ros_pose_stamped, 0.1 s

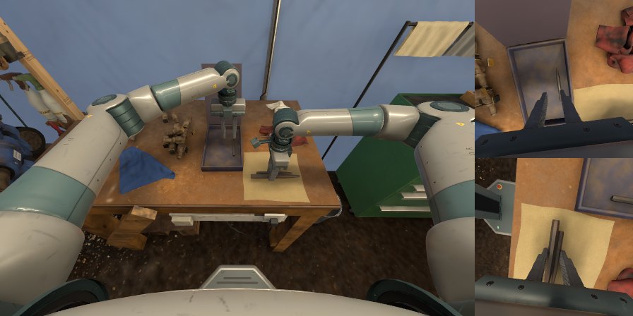R 514 -139 80, 0 0 -100, 100 1 0, 32. L 679 36 144, 0 0 -100, 1 -100 0, 32. Base. Head 0 50. Camera 135 -1 640, 64 0 -77, 0 -100 0
right_pose: {position: {x: 0.5136, y: -0.1387, z: 0.0804}, orientation: {x: -0.703, y: -0.711, z: -0.001, w: 0.000}}
right_gripper: {position: 0.0316}
left_pose: {position: {x: 0.6795, y: 0.0361, z: 0.1443}, orientation: {x: -1.000, y: -0.005, z: 0.000, w: 0.002}}
left_gripper: {position: 0.0320}
base: {forward: 0.0000, left: 0.0000, turn_left: 0.000}
head: {pan: 0.001, tilt: 0.873}

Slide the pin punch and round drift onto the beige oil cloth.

right_pose: {position: {x: 0.5137, y: -0.1395, z: 0.0724}, orientation: {x: -0.702, y: -0.712, z: -0.001, w: 0.000}}
right_gripper: {position: 0.0000}
left_pose: {position: {x: 0.6787, y: 0.0163, z: 0.1343}, orientation: {x: -1.000, y: -0.006, z: -0.001, w: 0.000}}
base: {forward: 0.0000, left: 0.0001, turn_left: 0.000}
head: {pan: 0.004, tilt: 0.873}
